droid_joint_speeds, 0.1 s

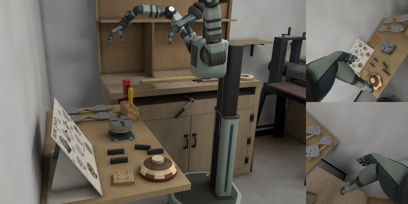R joints 151 32 24 74 42 -32 -45, 600 -348 426, 0 0 -100, 100 0 0, 81, tips 13 -10 103, 18 89 104, 3 90 105, -11 90 102. L joints 170 3 -84 92 -80 -43 -6, 318 470 518, 0 0 -100, -100 0 0, 81, tips 13 10 103, 18 -89 104, 3 -89 105, -11 -90 102. Torso joints 820. Base. Camera 583 1679 654, -11 -94 -32, -99 12 1

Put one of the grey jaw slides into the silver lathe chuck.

[-0.09, -0.04, 0.00, -0.10, -0.03, -0.04, -0.01, 0.00, 0.000, 0.000, 0.000, 0.000, 0.000, 0.000, 0.000, 0.000, 0.000, 0.000, 0.000, 0.000, -0.05, 0.00, 0.03, -0.01, 0.02, 0.03, 0.01, 0.00, 0.000, 0.000, 0.000, 0.000, 0.000, 0.000, 0.000, 0.000, 0.000, 0.000, 0.000, 0.000, 0.000, 0.041, -0.002, -0.02]
